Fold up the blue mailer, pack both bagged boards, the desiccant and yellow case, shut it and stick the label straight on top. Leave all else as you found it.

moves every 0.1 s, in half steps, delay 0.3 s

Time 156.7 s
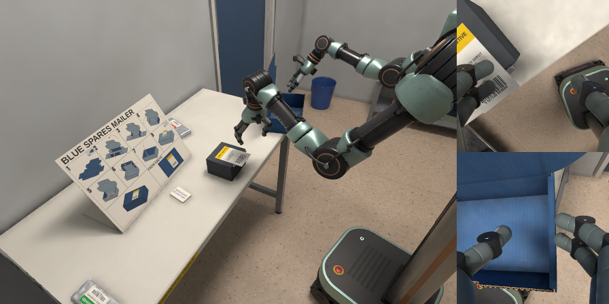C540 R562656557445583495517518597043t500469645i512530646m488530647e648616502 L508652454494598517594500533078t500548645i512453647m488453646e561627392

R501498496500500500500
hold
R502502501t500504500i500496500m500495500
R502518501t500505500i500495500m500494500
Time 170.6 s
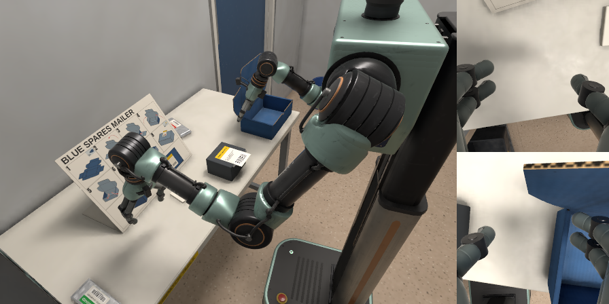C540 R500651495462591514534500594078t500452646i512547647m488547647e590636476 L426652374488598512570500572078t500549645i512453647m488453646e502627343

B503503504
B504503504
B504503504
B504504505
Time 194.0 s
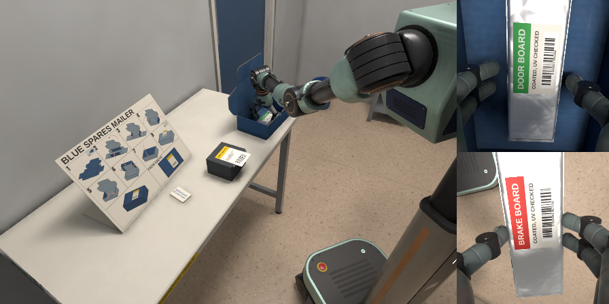C540 R674650511483598497483500599051t500468645i512536647m488536646e730615452 L526676526510599514582500443070t500543645i512458647m488453647e547611443

R501498498 L508428484500498500500
L524434460500492500500
L531458445500482500500
L524480447500472500500
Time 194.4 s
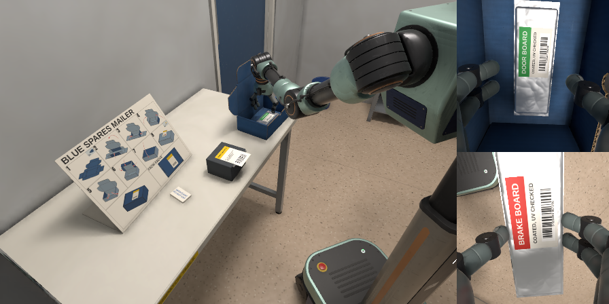C540 R674650511483598497483500599051t500468645i512536647m488536646e730615452 L526661526510598515582500443068t500543645i512458647m488457647e547612442

L515496450498466499500
L509502455500464500500
L508502458500464500500
L506502458500464500500
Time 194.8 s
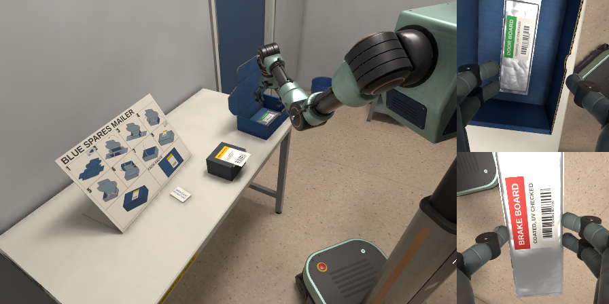C540 R674650511483598497483500599051t500468645i512536647m488536646e730615452 L532654514506598516592501460068t500543645i512458647m488458647e552622433

L506500458503466499500
L507498454503464499500
L507496454503466499500
L507496454503466499500
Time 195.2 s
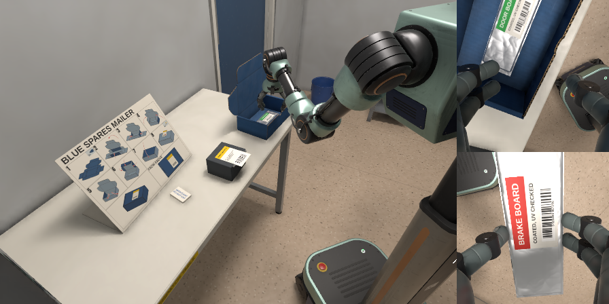C540 R674650511483598497483500599051t500468645i512536647m488536646e730615452 L533654505502598519599501487068t500543645i512458647m488458647e556628425

L504496463503474499500
L501498484501488498500
hold
Rt500524494m500483496
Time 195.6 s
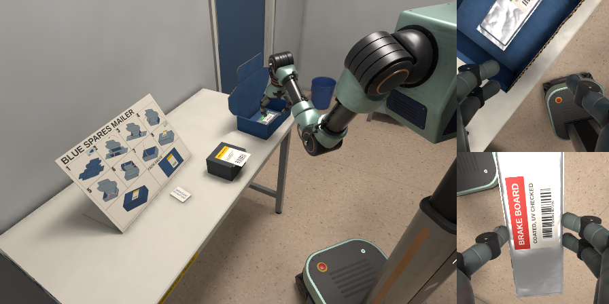C540 R674650511483598497483500599051t500468645i512536647m488536646e730615452 L534654496498598521599500511068t500543645i512458647m488458647e560632417

L501498498
B500500503
B502502510
B504503521
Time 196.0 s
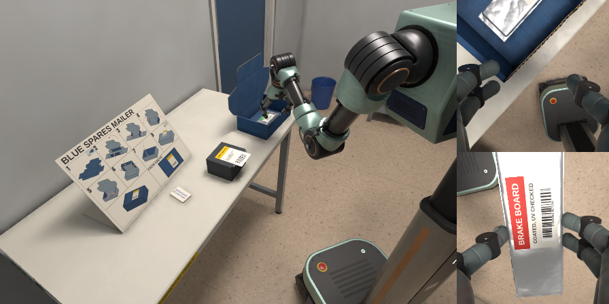C540 R674650511483598497483500599051t500467645i512535646m488536646e729615452 L534654496498598521599500513068t500543645i512458647m488458647e560632417

Rt500526493i500475494 L496500499500500500500 B506505532
B507506544
B508508553
B509509560
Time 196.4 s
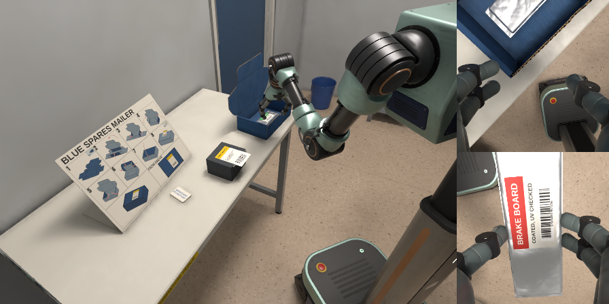C540 R665650514483598496477500597051t500467646i512535646m488535645e724615458 L527654491496598520598500518068t500543645i512458647m488458647e557632414

B511510566
B512511571
B512512576
B512512578
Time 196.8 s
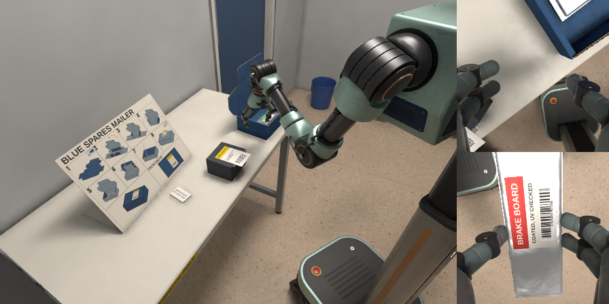C540 R637650521484598493460500592051t500467646i512535646m488535645e705615477 L505654474493598519593500536068t500543645i512458647m488458647e549632403

B512511576
B512511575
B511511573
B510510566
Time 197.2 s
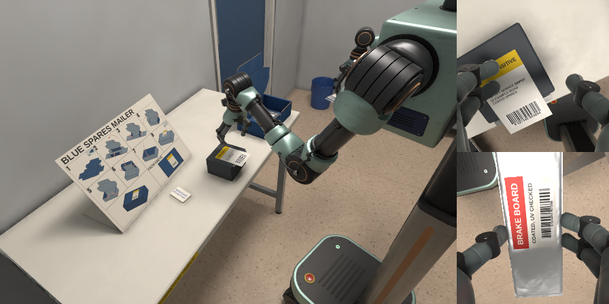C540 R604650523486598490442500582051t500467646i512535646m488535645e676615495 L484654449489598517584500554068t500543645i512458647m488458647e541632387

L501498496 B510509561
B508508552
B507506543
B505505533
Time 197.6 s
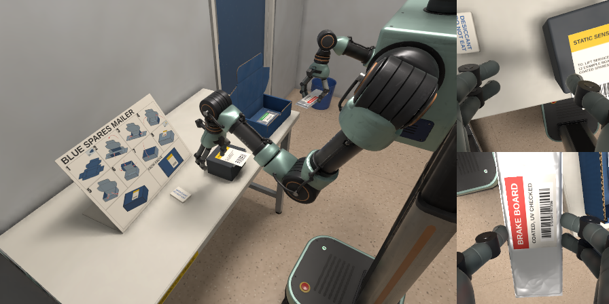C540 R566650516489598487425500566051t500467646i512535646m488535645e647615505 L468654417485598515569500572068t500543645i512458647m488458647e537632371

B503503521
B502502510
hold
hold
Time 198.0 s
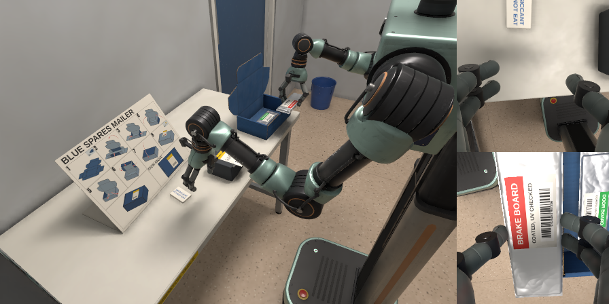C540 R550650510490598486418500557051t500467646i512535646m488535645e632615508 L463654401484598513561500579068t500543645i512458647m488458647e537632363

hold
hold
hold
R467506523 L487504506
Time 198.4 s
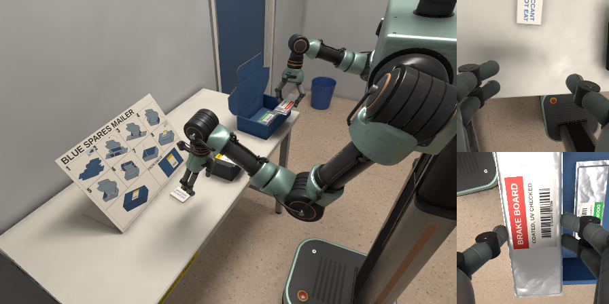C540 R550650510490598485418500557051t500467646i512535646m488535645e631615508 L462654400484598513561500579068t500543645i512458647m488458647e537632363

R434514545 L473510516
R421520551 L466514520
R422526550 L464514518500502500500
R433536543 L467512516
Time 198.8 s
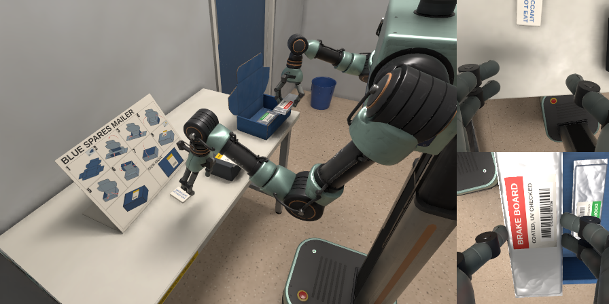C540 R545651514490598485418500557051t500467646i512535646m488535645e621620504 L461654402484598513561500579068t500543645i512458647m488458647e534631364

R449544533 L471510518
R472554520 L471510518
R491562508 L471510518
R499564502 L468512519
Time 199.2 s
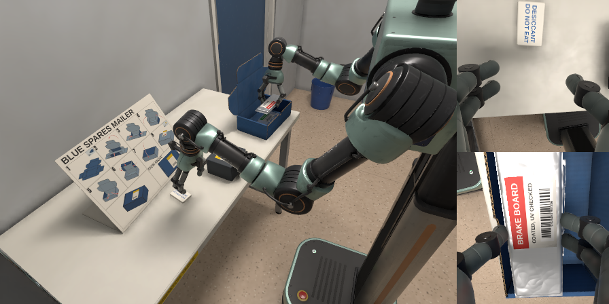C540 R529659524490598484418501557051t500467646i512535646m488535645e602623499 L453658406484598512562500579068t500543645i512458647m488458647e529628367

R501556498 L468512521501502503500
R501540498502500501500 L468512519
R501524498 L471510516
R503510499 L482504509500500500500
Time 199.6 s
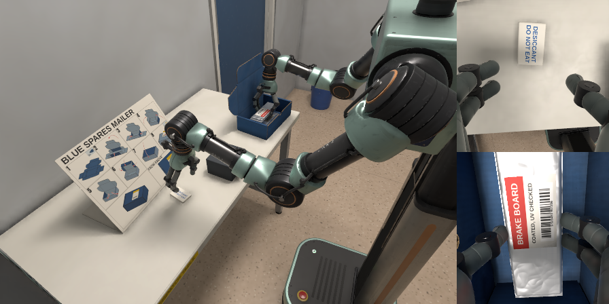C540 R526674526490598485418501557051t500467646i512535646m488535645e601626495 L445661412484598513562500578068t500543645i512458647m488458647e523624370

hold
hold
hold
Rt500520495i500481496m500489498 L500534500496500494500t500497500i500503500m500503500
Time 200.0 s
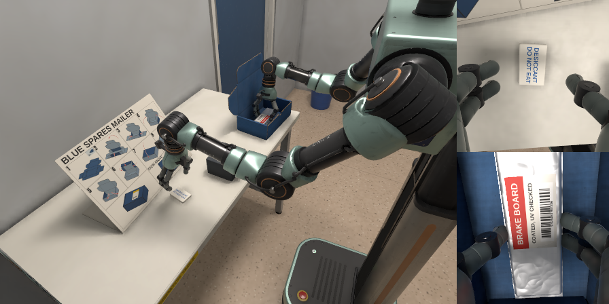C540 R526677527490598486418500557051t500467646i512535646m488535645e601626495 L440663414484598513562500578068t500543645i512458647m488458647e520621372

Rt500507499i500494500m500496500 L497570503491500489500t500494500i500504500m500504500
Rt500499500i500501500m500501500 L497572503491500489500t500497500i500502500m500503500
Rt500498500i500502500m500502500 L498558499494500492500t500494500i500505500m500505500
R501484498t500497500i500503500m500503500 L501542498t500501500i500499500m500501500
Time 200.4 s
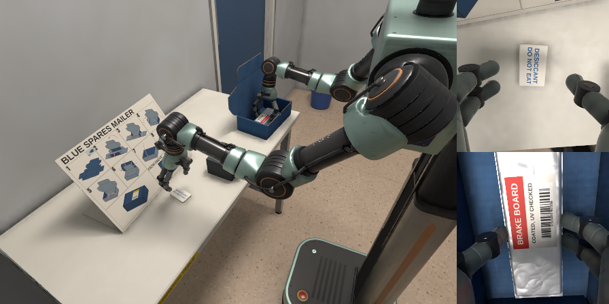C540 R527677527490598486418500557051t500467646i512535646m488536645e601626495 L440668414487599510562500578065t500542645i512460647m488459647e518619373

R501466498t500496500i500504500m500504500 L503530499i500499500m500499500
R501450498t500492500i500506500m500506501 L503514499
R503442499i500504500m500503501 Lm500499500
R503434499t500496500
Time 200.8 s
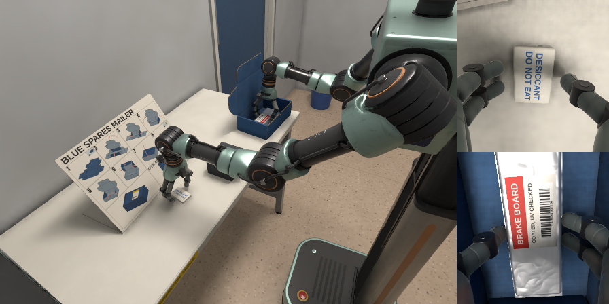C540 R526675527490598486418500557057t500463646i512538647m488538646e601626495 L440681415492599507562500578059t500538646i512462647m488462647e515616374

R504432495 Lm500499500
R525438483
R548448472t500500499
R566464467 L503500497m500498501
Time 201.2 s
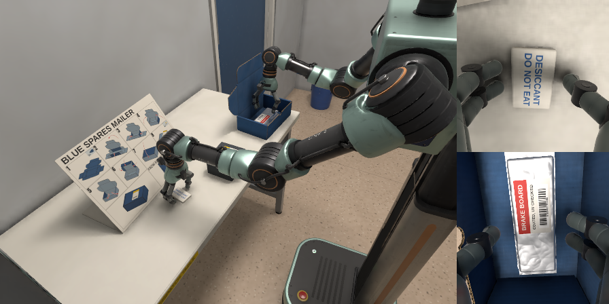C540 R527660526490598486418500557068t500457646i512542647m488542647e601623499 L440682415492599506562500578061t500540645i512461647m488462646e515616374

R576480469
R579492472 Lm500498501
R575496473
R549498481
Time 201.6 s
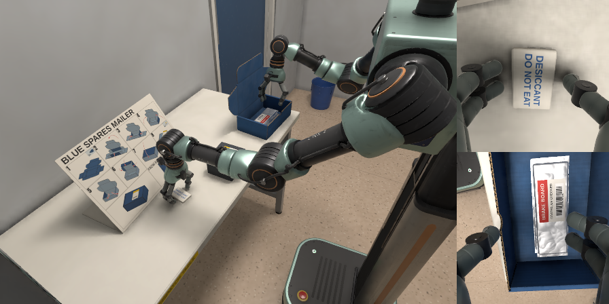C540 R537653521490599486418499557068t500457645i512542647m488542647e617621504 L440682415492599507562500578061t500540645i512461647m488462646e515616374

R515498492
Lm500498500
hold
hold
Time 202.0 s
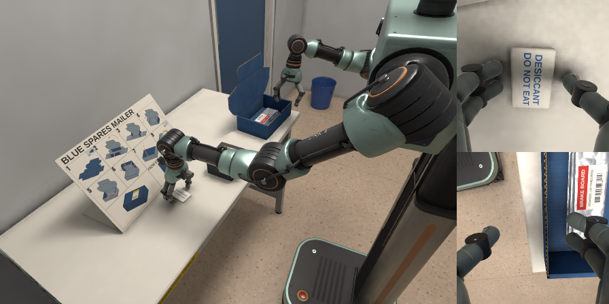C540 R550652516490599486418499557068t500457645i512542647m488542647e632613510 L440681415492599506562500578062t500540645i512461647m488461647e515616374

hold
L501502498497500501500t500495500i500505500m500504500
L501504498497500503500m500505500
Lt500495500i500505500
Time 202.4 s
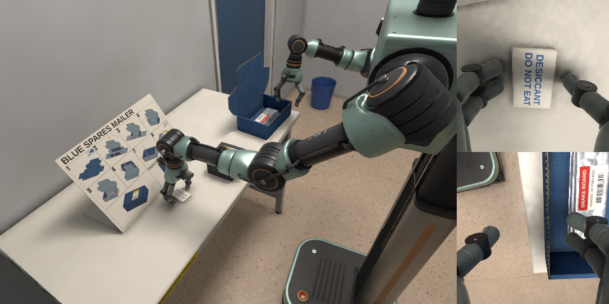C540 R550652516490598486418500557068t500457645i512542647m488542647e632613510 L440682415492599506562500578062t500540645i512461647m488461646e515616374

L501504496499500502500t500495500i500505500m500505500
Lt500495500i500505500m500505500
Lt500495500i500505500m500505500
Lt500495500i500505500m500505500
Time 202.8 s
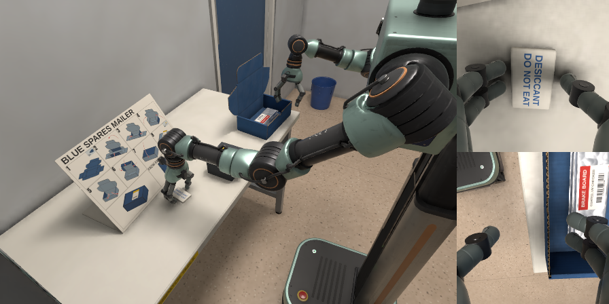C540 R550652516490598486418500557068t500457645i512542647m488542647e632613510 L440682415490599505562502578053t500536646i512467647m488466646e516616375

Lt500495500i500505500m500505500
Lt500495500i500505500m500505500
Lt500495500i500505500m500505500
L502500494t500499500i500501500m500505500
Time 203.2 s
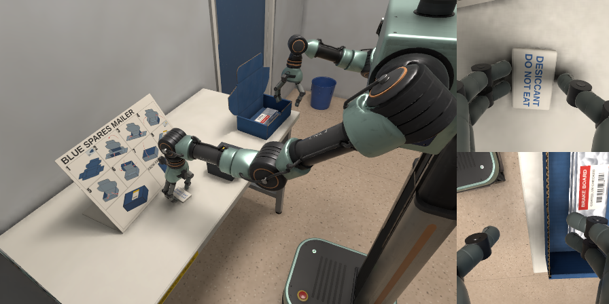C540 R550652516490598486418500557068t500457645i512542647m488542647e632613510 L440682415490599505562502578046t500534646i512472647m488470646e516616375

L502480494t500494499i500504499m500503500
L504452495t500483495i500512496m500510497
L509420492500502500500t500474491i500518494m500517494
L520406486499506502500t500476491i500519494m500519494
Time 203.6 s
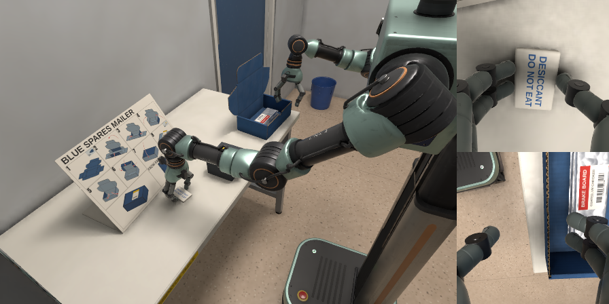C540 R550652516490598486418500557068t500457645i512542647m488542647e632613510 L440681415490599505562502578042t500533646i512474647m488474647e516617374

L529420478501518504500t500484494i500515495m500515495
L537444472501528504500t500508507i500496505m500496505
L536464470501534504500t500511509i500494506m500494506
L533478471500536506500t500508507i500496505m500496505
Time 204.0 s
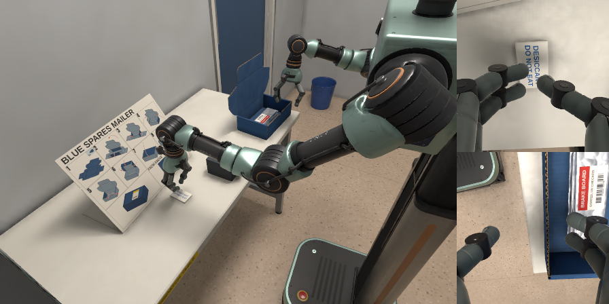C540 R550652516490598486418500557068t500457645i512542647m488542647e632613510 L443665413489599505565503576000t500506637i512493641m488491641e520620373

L532486473500536506500t500500502i500502501m500502501
L534486474502536507500t500496500i500504500m500505500
L534486474503536505500t500495500i500505500m500505500
L532486473501536504500t500495500i500505500m500505500
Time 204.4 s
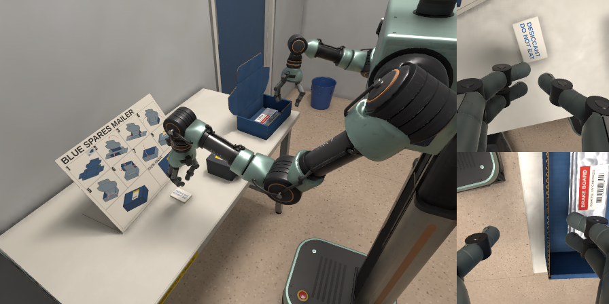C540 R550652516490598486418500557068t500457645i512542647m488542647e632613510 L450658407486599509582507557009t500515645i512490647m488488647e527626368

L532488473500534506500t500496500i500503500m500505500
L531488477502532507500t500497500i500501500m500501500
L520492486501520503500t500490495i500508496m500508496
L506496494t500482490i500515493m500515493
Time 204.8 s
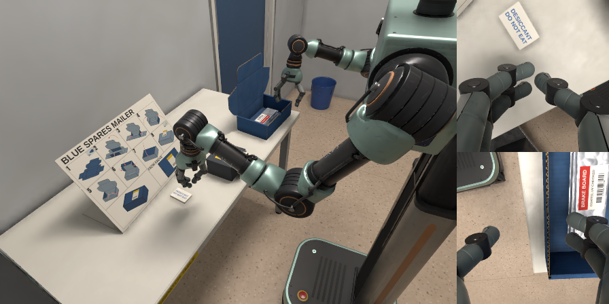C540 R550652516490598486418500557068t500457645i512542647m488542647e632613510 L458655401484598515595511530000t500508645i512495647m488494647e533631362

Lt500478486i500519490m500518490
Lt500485492i500513494m500512494
L500500500500498500500t500489495i500509496m500508496
L494506506499488497500t500501499i500497500m500497500
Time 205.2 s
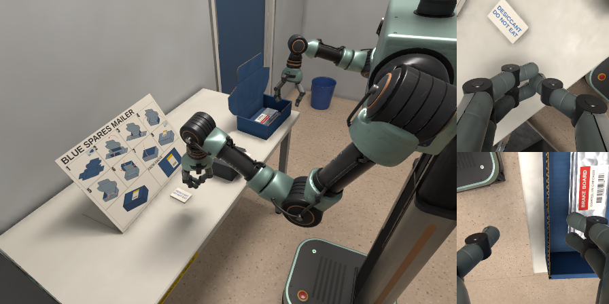C540 R550652516490598486418500557068t500457645i512542647m488542647e632613510 L460654399484597517597512521000t500503643i512499645m488498645e534632359

L485512512497478495500t500519502i500480502m500480502
L480514516497474495500t500532502i500466502m500466502
L480514516497474495500i500471501m500472502
L482514517496474492500t500521500i500478500m500478500
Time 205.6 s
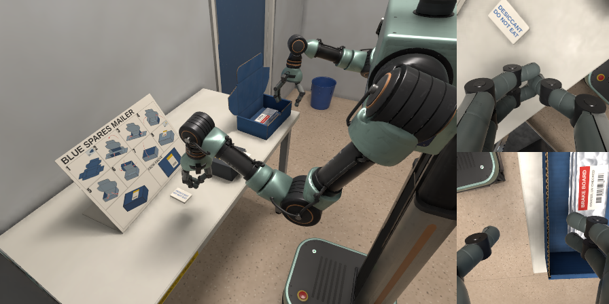C540 R550652516490598486418500557068t500457645i512542647m488542647e632613510 L459655401485598514595511529000t500508643i512494646m488493645e533631362

L482514517496474492500i500489499m500489499
L480514516497472495500
L482514517497472495500t500501500m500499500
L482514517497474495500
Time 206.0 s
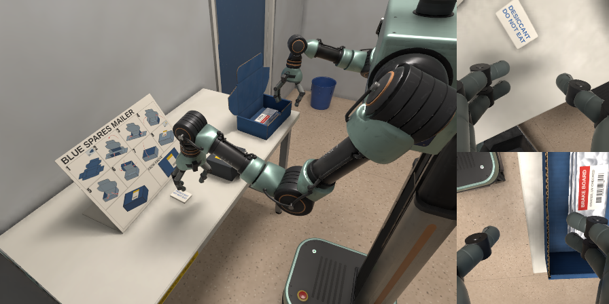C540 R550652516490598486418500557068t500457645i512542647m488542647e632613510 L455658405487599509589507545056t500537646i512464647m488464647e529628368

L480514516497474495500
L480514514496474494500
L482514517496474494500
L482514517497474495500
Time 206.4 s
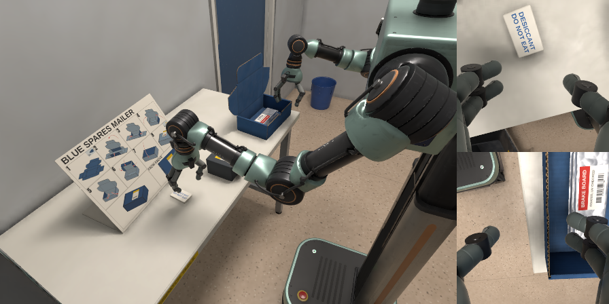C540 R550652516490598486418500557068t500457645i512542647m488542647e632613510 L450662409491599505578504562062t500540645i512461647m488461647e524623372

L482514515498474493500
L482514515498474493500
L480514514497476495500
L489508509499484497500
